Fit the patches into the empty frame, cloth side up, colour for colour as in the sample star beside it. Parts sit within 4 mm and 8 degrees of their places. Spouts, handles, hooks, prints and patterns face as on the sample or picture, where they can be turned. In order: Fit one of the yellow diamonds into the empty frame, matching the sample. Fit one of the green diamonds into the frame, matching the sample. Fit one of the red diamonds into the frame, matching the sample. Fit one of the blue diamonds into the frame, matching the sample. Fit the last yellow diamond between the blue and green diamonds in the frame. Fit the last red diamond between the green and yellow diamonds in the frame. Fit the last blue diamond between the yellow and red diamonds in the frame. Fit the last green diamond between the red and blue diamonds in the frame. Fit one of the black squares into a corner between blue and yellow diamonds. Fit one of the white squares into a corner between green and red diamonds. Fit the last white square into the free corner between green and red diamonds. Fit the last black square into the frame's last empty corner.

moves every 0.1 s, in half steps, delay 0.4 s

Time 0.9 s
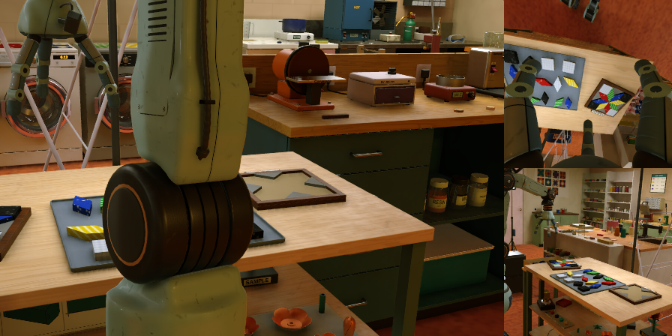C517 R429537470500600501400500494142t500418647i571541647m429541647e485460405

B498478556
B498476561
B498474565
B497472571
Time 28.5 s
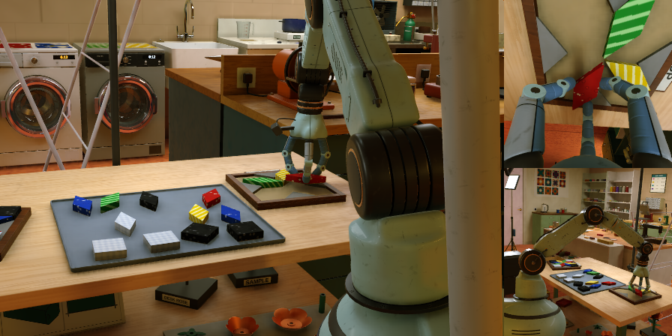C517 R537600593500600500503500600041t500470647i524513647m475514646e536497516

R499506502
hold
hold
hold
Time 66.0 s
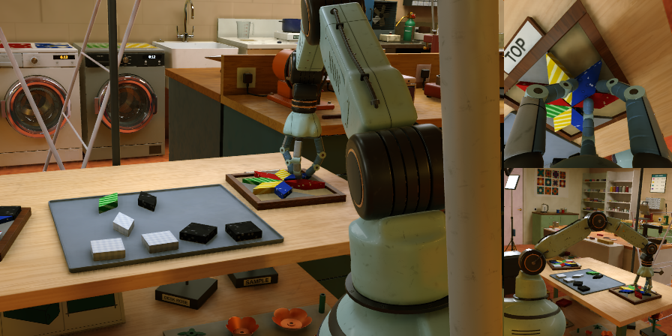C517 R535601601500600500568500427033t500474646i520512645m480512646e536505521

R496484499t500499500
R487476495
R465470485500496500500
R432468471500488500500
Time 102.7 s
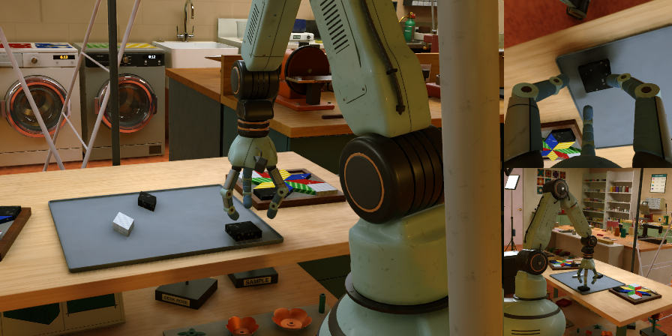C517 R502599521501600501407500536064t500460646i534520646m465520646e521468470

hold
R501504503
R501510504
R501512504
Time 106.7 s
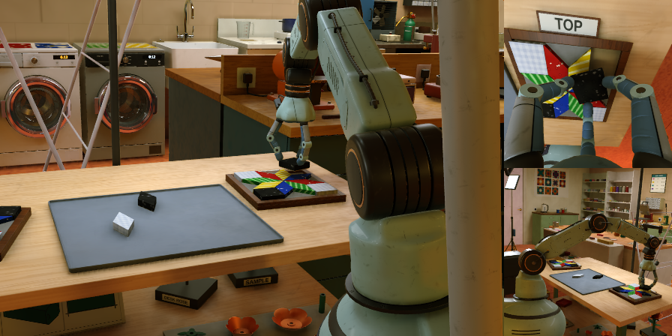C517 R532593608500600499599500484050t500468646i529517647m472516647e536511525

hold
hold
R498502499
R499506497500502500500
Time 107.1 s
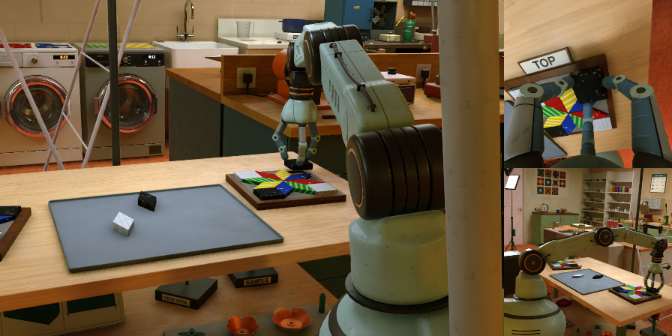C517 R534596616500600500591500458050t500468646i529517647m472516647e539524531

R499508497
R499508497
R499508497
R498508495
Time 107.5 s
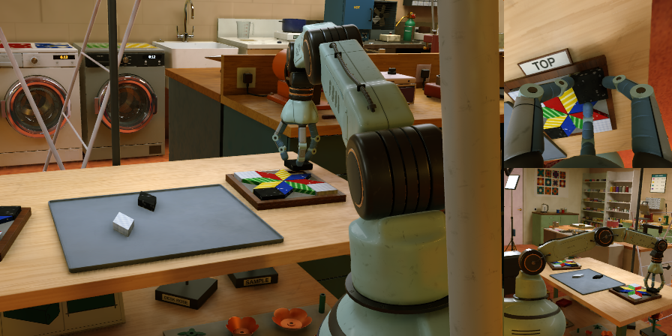C517 R534596617500600500591500458050t500468646i529517647m472516647e539524530

R498506495
R497504497
R499506497
R500506500
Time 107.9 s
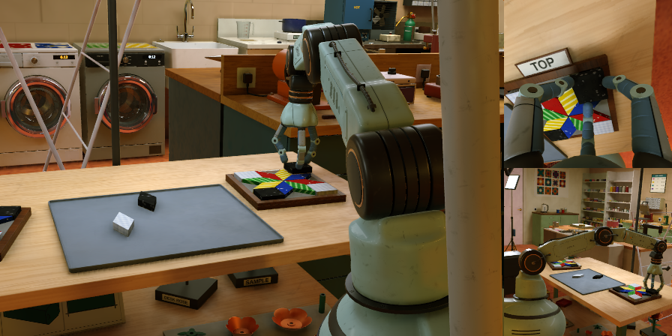C517 R534598616500600500590500457050t500468646i529517647m472516647e539523530

R500506500
R500508500
hold
hold
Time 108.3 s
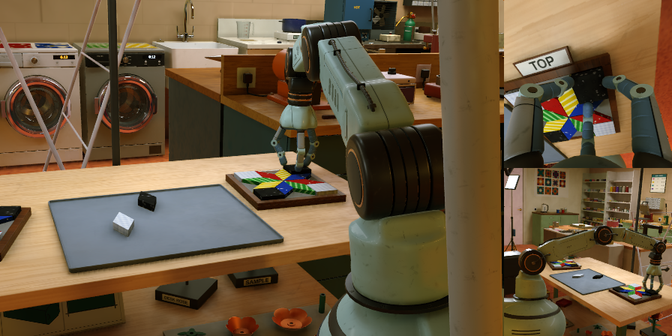C517 R534599615500600500590500457050t500468646i529517647m472516647e538522530

hold
R500500500t500505499i492495498m507496498
Rt500500499i497498499m502499499
Rt500496500i504502500m496502500
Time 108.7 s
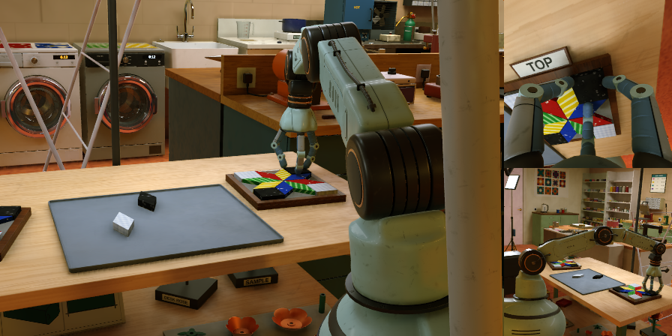C517 R534601615500600500590500457050t500468646i529517647m472516647e538522530

Rt500494500i506503500m494503500
hold
hold
hold
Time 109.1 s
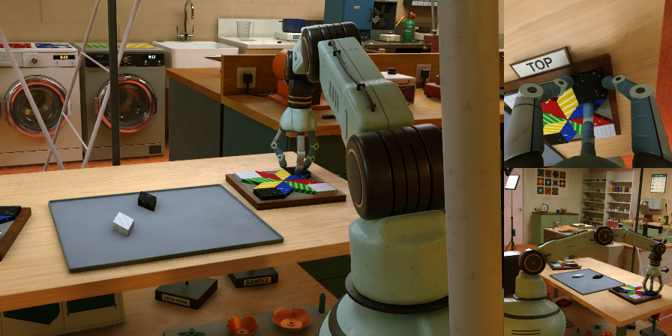C517 R534601615500600500590500457050t500467646i528516647m472517646e538522530

hold
R500496500
R500492500
R499474497t500492500i507504500m493504500
R498450495
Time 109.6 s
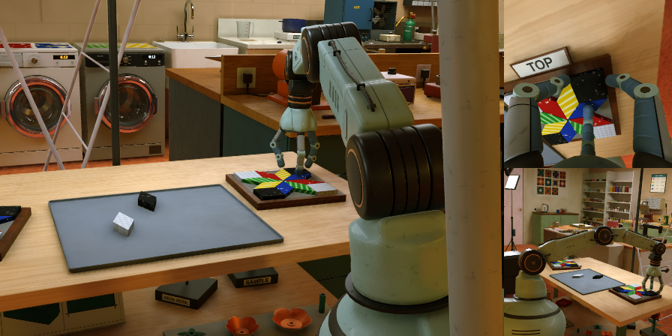C517 R534601615500600500590500457061t500461646i533519647m467519646e538522530

R492430482t500494500
R483416464
R476408449
R471406438
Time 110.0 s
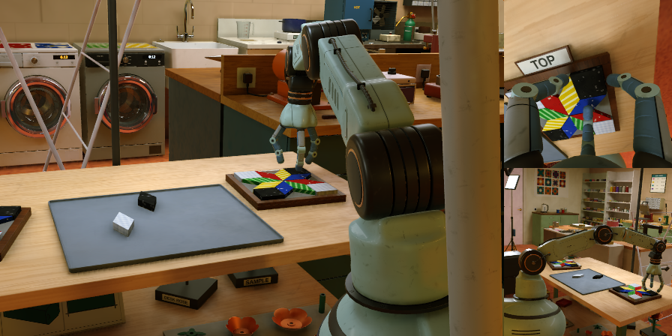C517 R533597615500600500590500457069t500457646i537521647m463521647e538521529

R472412437
R476424444
R482442457
R490468475
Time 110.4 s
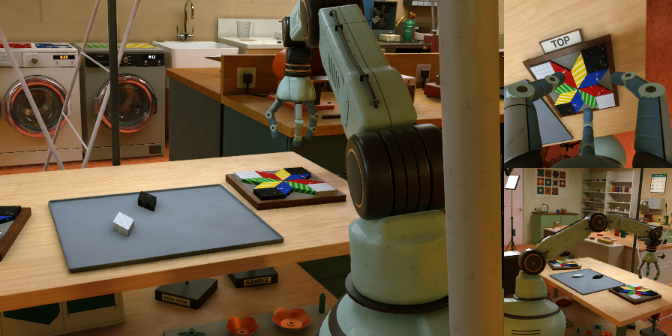C517 R529578606500600501590500457077t500453646i540523646m460523646e536506522

R495486490
hold
hold
hold
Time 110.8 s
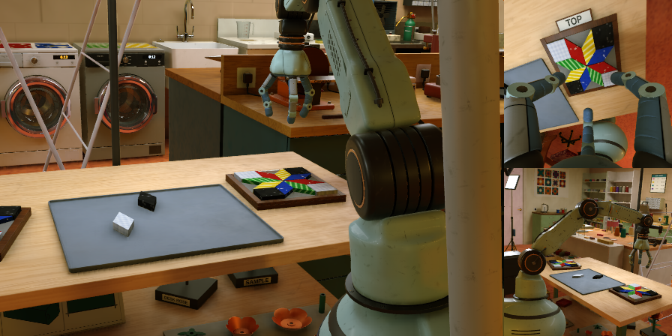C517 R525563595500600501590500457077t500453646i540523646m460523646e533491510

hold
hold
hold
hold
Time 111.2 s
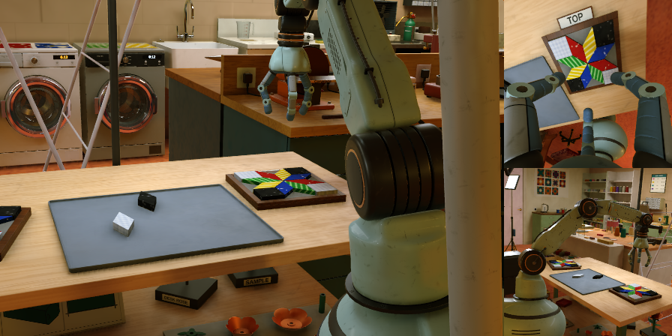C517 R524562595500600500590500457077t500453646i540523646m460523646e533489509

hold
hold
hold
hold
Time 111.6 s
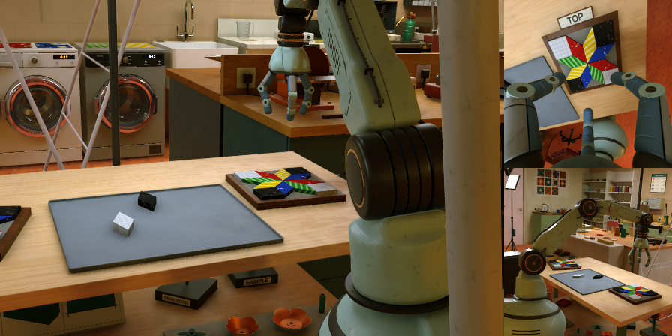C517 R524562595500600500590500457077t500453646i540523646m460523646e533490509

hold
hold
hold
hold
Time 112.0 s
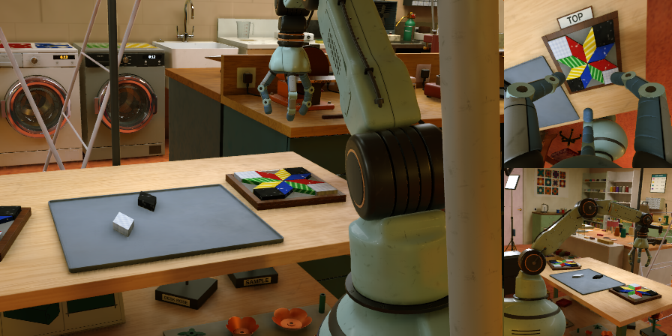C517 R524562595500600500590500457077t500453646i540523646m460523646e533490509

done
